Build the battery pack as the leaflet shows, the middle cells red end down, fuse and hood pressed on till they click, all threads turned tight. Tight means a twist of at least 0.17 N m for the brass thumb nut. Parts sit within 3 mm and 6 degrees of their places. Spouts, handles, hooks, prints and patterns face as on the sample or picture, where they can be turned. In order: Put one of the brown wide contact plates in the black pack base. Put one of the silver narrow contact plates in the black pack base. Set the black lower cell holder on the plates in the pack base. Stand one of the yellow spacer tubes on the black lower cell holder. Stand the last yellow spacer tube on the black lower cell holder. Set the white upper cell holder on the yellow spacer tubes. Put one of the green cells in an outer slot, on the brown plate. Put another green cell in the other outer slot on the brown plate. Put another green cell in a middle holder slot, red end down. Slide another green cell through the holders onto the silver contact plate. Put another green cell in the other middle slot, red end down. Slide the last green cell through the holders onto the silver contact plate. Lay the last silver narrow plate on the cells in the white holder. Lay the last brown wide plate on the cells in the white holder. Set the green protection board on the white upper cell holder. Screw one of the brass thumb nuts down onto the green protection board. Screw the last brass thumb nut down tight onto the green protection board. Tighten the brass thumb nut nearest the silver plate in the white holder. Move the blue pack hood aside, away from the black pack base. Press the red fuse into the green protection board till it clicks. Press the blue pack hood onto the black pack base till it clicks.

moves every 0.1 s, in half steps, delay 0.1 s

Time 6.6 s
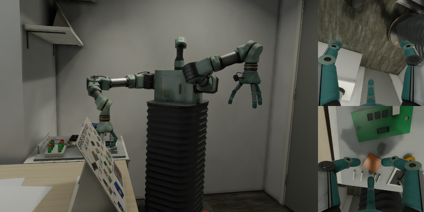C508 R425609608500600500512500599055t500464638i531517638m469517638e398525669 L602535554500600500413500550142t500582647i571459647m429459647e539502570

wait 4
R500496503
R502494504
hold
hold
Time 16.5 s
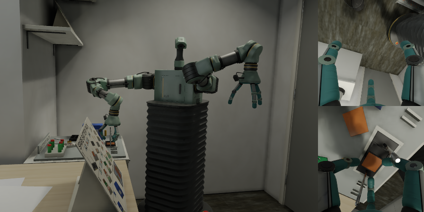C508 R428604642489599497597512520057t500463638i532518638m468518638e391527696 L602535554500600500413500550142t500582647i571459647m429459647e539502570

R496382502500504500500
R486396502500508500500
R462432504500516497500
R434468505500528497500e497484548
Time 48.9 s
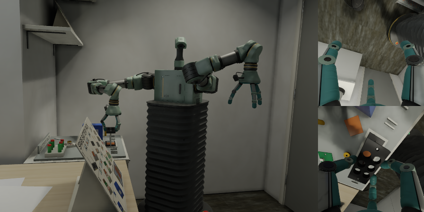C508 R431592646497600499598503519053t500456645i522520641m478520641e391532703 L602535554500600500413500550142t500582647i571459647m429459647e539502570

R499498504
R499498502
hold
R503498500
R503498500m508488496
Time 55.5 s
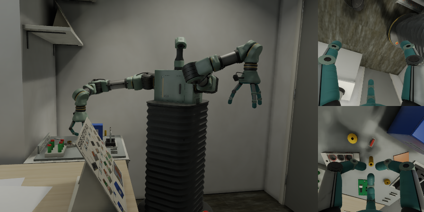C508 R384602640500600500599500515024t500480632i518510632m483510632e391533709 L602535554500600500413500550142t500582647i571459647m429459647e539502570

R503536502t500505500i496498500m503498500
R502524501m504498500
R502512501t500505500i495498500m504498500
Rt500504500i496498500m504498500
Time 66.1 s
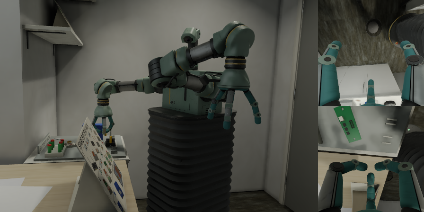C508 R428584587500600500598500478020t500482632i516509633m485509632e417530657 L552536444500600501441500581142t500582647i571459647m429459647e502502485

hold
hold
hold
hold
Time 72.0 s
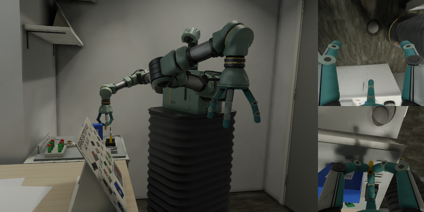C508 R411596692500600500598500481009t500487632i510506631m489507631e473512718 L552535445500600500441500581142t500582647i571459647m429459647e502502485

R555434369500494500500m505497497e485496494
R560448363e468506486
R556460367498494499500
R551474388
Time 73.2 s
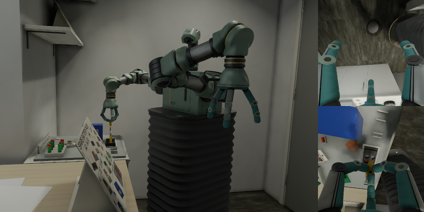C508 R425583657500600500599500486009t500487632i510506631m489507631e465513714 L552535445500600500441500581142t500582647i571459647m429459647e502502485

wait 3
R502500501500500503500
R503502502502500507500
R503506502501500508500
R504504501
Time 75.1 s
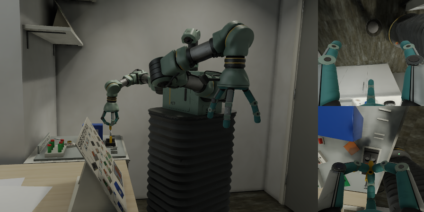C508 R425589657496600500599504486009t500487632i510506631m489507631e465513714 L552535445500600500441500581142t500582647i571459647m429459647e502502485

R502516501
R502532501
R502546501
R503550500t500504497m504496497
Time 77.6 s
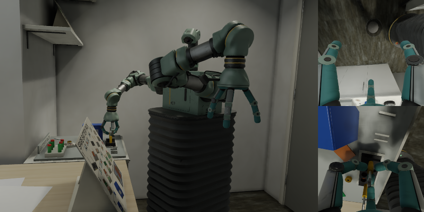C508 R425603657496600500599504486019t500482633i515509632m485509633e460516712 L552535445500600500441500581142t500582647i571459647m429459647e502502485

R484390491502480501500t500484504i518510508m483510508e511494508
R466404482503458500500t500481512i522512514m479513514
R445432469503436500500t500479512i520511512m480511511
R424472458504410498500t500485508m487507506
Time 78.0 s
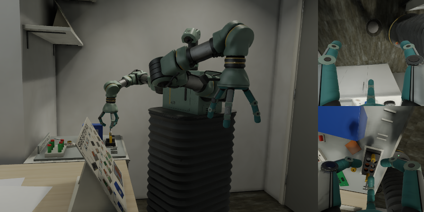C508 R422586655496600500600504499065t500462641i536521643m464521644e461514713 L552535445500600500441500581142t500582647i571459647m429459647e502502485

R407502451504392498500
R398522446504380498500
R395530444504376498500t500497500
R395530444501376498500
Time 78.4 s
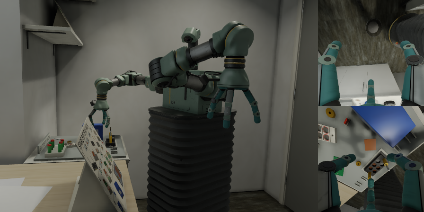C508 R409586649497600500589502546085t500451646i544525646m455525647e451517706 L552535445500600500441500581142t500582647i571459647m429459647e502502485

R395530444501374498500
R395530444501374498500
R395530444503374500500
R395530444502374501500
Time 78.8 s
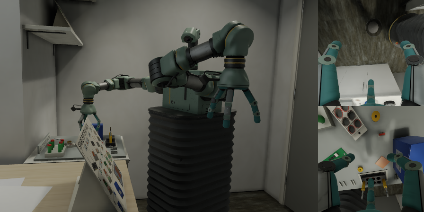C508 R392591640499600500541501591087t500448646i544525646m455525647e438524695 L552535445500600500441500581142t500582647i571459647m429459647e502502485

R395530444502376501500
R401530449500382500500e440516400
R412530454500394500500
R432530464500418500500
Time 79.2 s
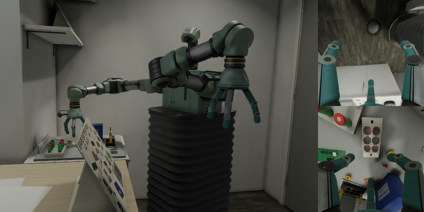C508 R375597632500600500475500597087t500448646i544525646m455525647e427529680 L552535445500600500441500581142t500582647i571459647m429459647e502502485

R452528474500442503500
R475526487500466503500
R489518494
R498512499500494500500
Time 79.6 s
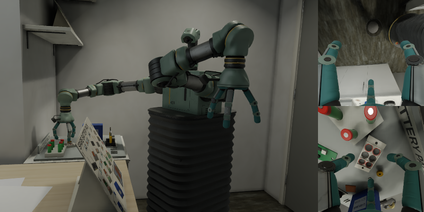C508 R365602627500600500440500580087t500448646i544525646m455525647e421531669 L552535445500600500441500581142t500582647i571459647m429459647e502502485

R503504500
R503502500
hold
hold
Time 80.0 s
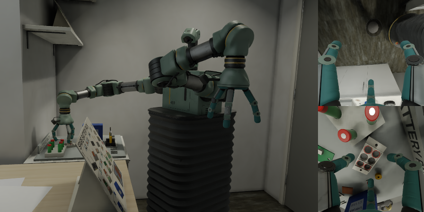C508 R365604627500600500438500578087t500448646i544525646m455525647e421532668 L552535445500600500441500581142t500582647i571459647m429459647e502502485

hold
hold
R503514500
R503532500
R503542500
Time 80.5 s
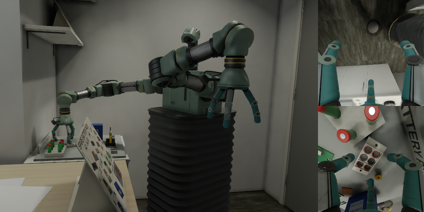C508 R365605627500600500438500578087t500448646i544525646m455525647e421532668 L552535445500600500441500581142t500582647i571459647m429459647e502502485

R503538500t500504500i496498500m504498500
R503524500t500512495i490494495m510494495
R502512501m510494494
R502504501t500507501i492495500m508496500
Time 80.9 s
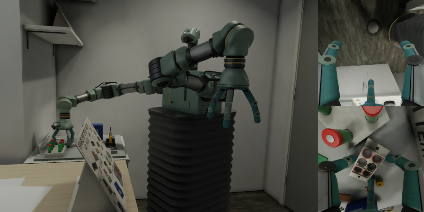C508 R365611627500600500438500579073t500455644i538522644m462522645e421535667 L552535445500600500441500581142t500582647i571459647m429459647e502502485

R503502500t500512501i488492500m512492500
Rt500519499i480487497m519487498
Rt500520496i481486495m518486495
Rt500521494i486485494m514485495
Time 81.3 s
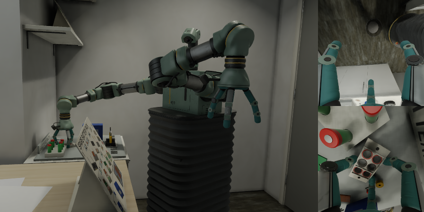C508 R365612626500600500438500579061t500457646i529521645m471521645e421535666 L552535445500600500441500581142t500582647i571459647m429459647e502502485

Rt500520494i490485494m510485495
Ri491484494
Ri492484494m509484495
R504488501502502501500
R507464500502504501500i493484495m507484496
R519434504502514501500
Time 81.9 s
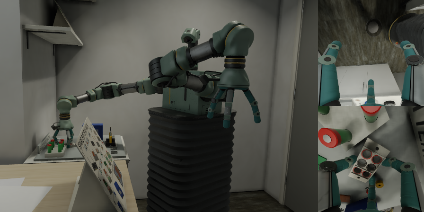C508 R365611627500600500438500579059t500455645i528519644m472520645e421535667 L552535445500600500441500581142t500582647i571459647m429459647e502502485

R536408509499528502500i494484496m507484496
R563406519499552502500
R590418527499574502500i495484496m506484496
R609438534500594500500
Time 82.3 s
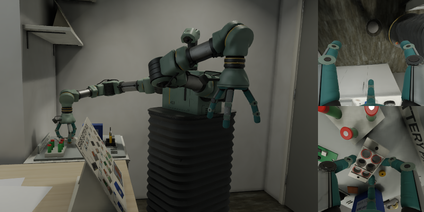C508 R370599628499600500453500588060t500455645i528518644m471519645e425529676 L552535445500600500441500581142t500582647i571459647m429459647e502502485

R623454536500604500500i496484496m504484496
R629464538500612500500
R631466538497614500500
R631468538497614500500
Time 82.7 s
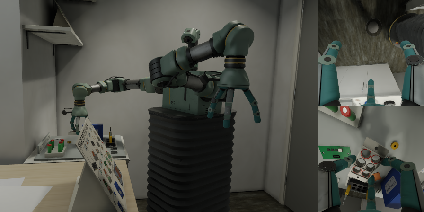C508 R386592633499600500499500600060t500454645i529518644m471518645e432526688 L552535445500600500441500581142t500582647i571459647m429459647e502502485

R631466538497614500500
R631468538497614500500
R631468538498614499500
R625472536497608498500
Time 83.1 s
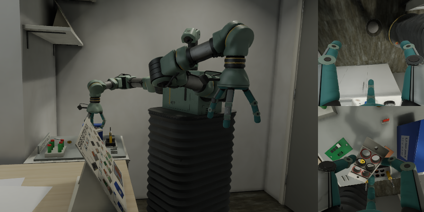C508 R407588639497600500557502582060t500454645i529518644m471518644e443521700 L552535445500600500441500581142t500582647i571459647m429459647e502502485

R613476532497600498500
R594488528497582500500
R572500521498564499500
R548508513498542499500
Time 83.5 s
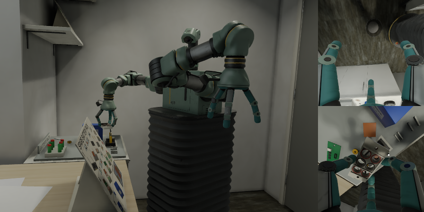C508 R425584644497600499592503540060t500454645i529518644m471518644e454516709 L552535445500600500441500581142t500582647i571459647m429459647e502502485

R525512506
R510510503
R504508501
Ri497485497m503484497
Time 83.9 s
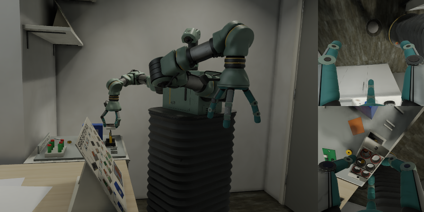C508 R431586646498600499597503522060t500454645i529518644m471518644e458515711 L552535445500600500441500581142t500582647i571459647m429459647e502502485

hold
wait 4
R503498500
R504500501499502502500
R506502502
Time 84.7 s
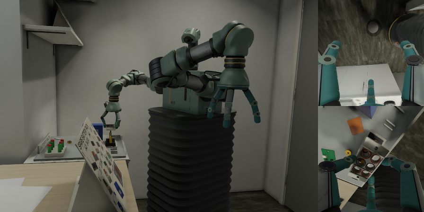C508 R431587646498600499597502522060t500454645i529518644m471518645e458515711 L552535445500600500441500581142t500582647i571459647m429459647e502502485

R506506502
R504508501
R503510500
R503512500
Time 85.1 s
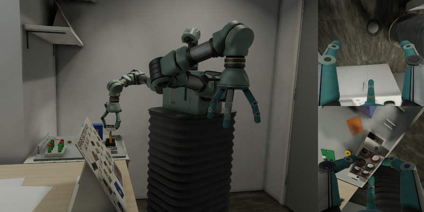C508 R431588646497600499598503521060t500453645i529518644m471517645e458515711 L552535445500600500441500581142t500582647i571459647m429459647e502502485

R503514500
R503512500
R503512500
R503508500
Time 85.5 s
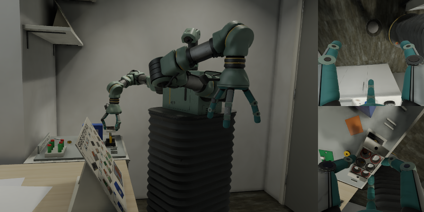C508 R431591646497600499598503521060t500453645i529517644m471517645e458515711 L552535445500600500441500581142t500582647i571459647m429459647e502502485

hold
hold
hold
R503512500
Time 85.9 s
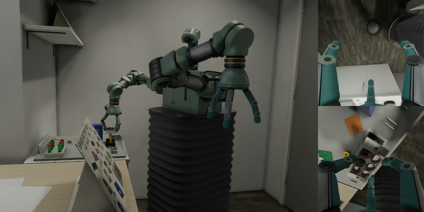C508 R431592646497600498598503521060t500453645i529518644m471517645e458515711 L552535445500600500441500581142t500582647i571459647m429459647e502502485

R503522500
R503526500
R502520501
R503512502
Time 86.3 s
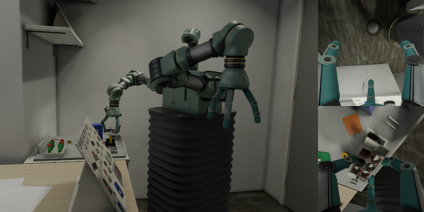C508 R431595646497600499598503521060t500453645i529517644m471517645e457516710 L552535445500600500441500581142t500582647i571459647m429459647e502502485

Rt500518496i495493498m505493498
R503502500t500506499i499496499m501496499
Rt500499501i501500501m499500501
R503498500t500498501i502500502m498500501
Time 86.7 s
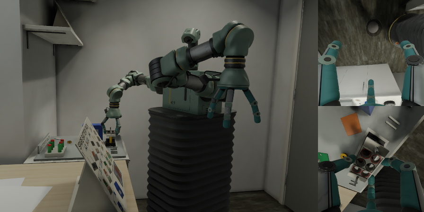C508 R431596646497600499598503521061t500452645i528518644m471518645e456516710 L552535445500600500441500581142t500582647i571459647m429459647e502502485

Rt500497501i503501503m497501502
Rt500497500i504501502m496502501
Ri503501501
Rt500499500i504502500m496502500
Rt500502500i506503500m494503500
Rt500503500i507503500m494503500
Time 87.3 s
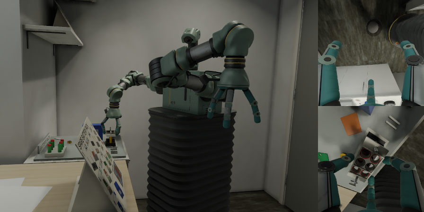C508 R431596646497600499598503521071t500448646i533520647m466520646e456516710 L552535445500600500441500581142t500582647i571459647m429459647e502502485

Ri506503500m495503500
Rt500502500i504502500m496502500
Rm498501500
R503484500
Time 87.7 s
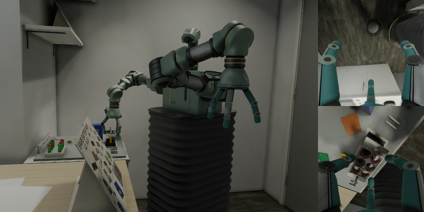C508 R431596646497600499598503521079t500450646i540523647m460523646e456516710 L552535445500600500441500581142t500582647i571459647m429459647e502502485

R503458500
R500434497500498500500
R493418492500496500500
R476426482500492500500t500508497i493495494m507496494
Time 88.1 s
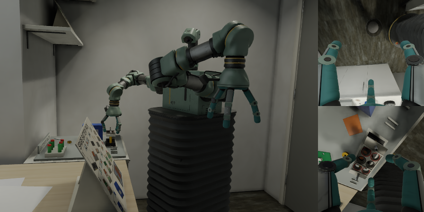C508 R431592646497600499598503521080t500451646i541524647m459524646e457515711 L552535445500600500441500581142t500582647i571459647m429459647e502502485

R452450467500486500500t500512492i490494490m510494490
R424478448501478498500t500512491i489493487m512493487
R396500432501470498500t500512489i490494491m510494491
R378512419501464498500t500510494i490494496m510494496
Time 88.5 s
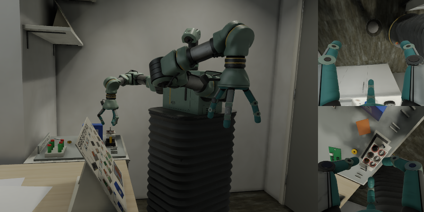C508 R425583642497600498596503528056t500463639i530518637m470518637e453516708 L553535445500600500441500581142t500582647i571459647m429459647e502502485

R367516414501460498500i491495499m509495499e392548397
R365518410502460501500t500503499i495497500m505497500e398538389
R364516411502460501500t500503499i496498500m504498500e406530382
R364516411502460501500t500505500m502499500
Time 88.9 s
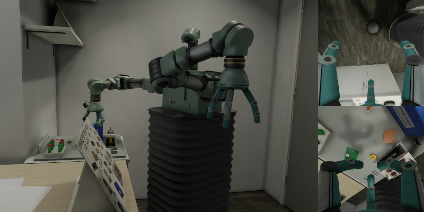C508 R405585629500600499589501546033t500473633i520512633m480512633e436524693 L552535445500600500441500581142t500582647i571459647m429459647e502502485

R364516411502460501500t500504499i498499498m502499498
R370516413502460501500t500509496i490494493m509494494
R381516422502464501500t500501499i497498499m503498499
R403518436502470501500t500505497i492495496m508495496
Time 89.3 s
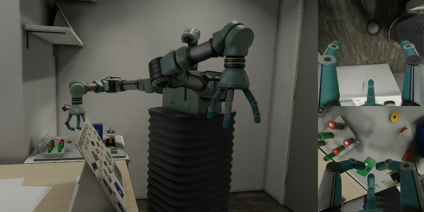C508 R383589615500600499576500564023t500479631i516509631m484509631e423528674 L552535445500600500441500581142t500582647i571459647m429459647e502502485

R431524456500478503500t500498502i505503503m495503503
R457526473
R480524487500494503500
R494516495
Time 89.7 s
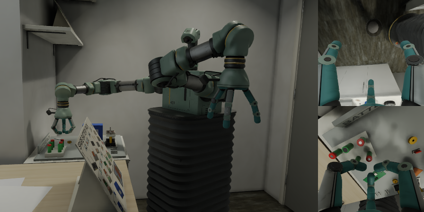C508 R369592607501600500567500575021t500480632i515509631m484509631e417529659 L552535445500600500441500581142t500582647i571459647m429459647e502502485

R500508500
R502504501
hold
hold
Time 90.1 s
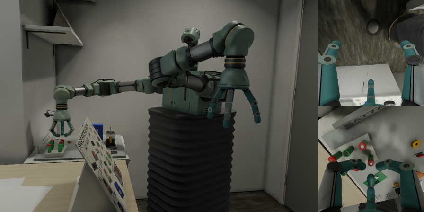C508 R368595606500600500566500575026t500479632i518510632m482510632e417531657 L552535445500600500441500581142t500582647i571459647m429459647e502502485

hold
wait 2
R503514500
R502528501
R500538500
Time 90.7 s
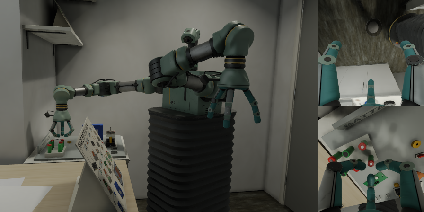C508 R368596606500600500566500575026t500479632i518510632m482510632e417531657 L552535445500600500441500581142t500582647i571459647m429459647e502502485

R500536500t500505500i497498500m503498500
R501524498t500506500i496498500m504498500
R503514500m504498500
Rt500504500i496498500m504498500
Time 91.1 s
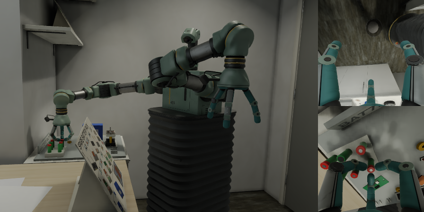C508 R368602606500600500566500575020t500483632i516509632m484509632e417534656 L552535445500600500441500581142t500582647i571459647m429459647e502502485

Rt500504500i496498500m504498500
Rt500500499i498499499m502499499
Rt500504496i493496494m507496494
Rt500508494i488493490m513493490
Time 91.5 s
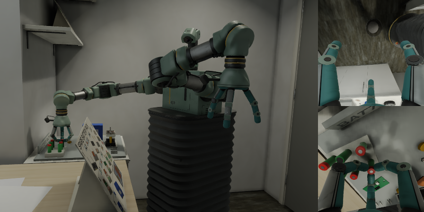C508 R368602606500600500566500575015t500485632i513508633m486508633e417534656 L552535445500600500441500581142t500582647i571459647m429459647e502502485

Rt500510493i486492489m514492489
Ri487493491m513493491
hold
Rt500509495
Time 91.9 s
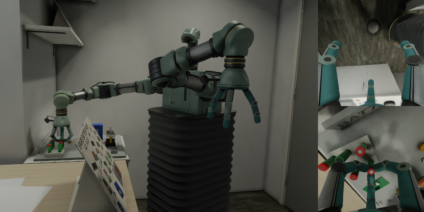C508 R368603606500600500566500575013t500486631i513507631m487507631e417534656 L552535445500600500441500581142t500582647i571459647m429459647e502502485

R504494501
R504482501
R503468500
R502456501
R506450502
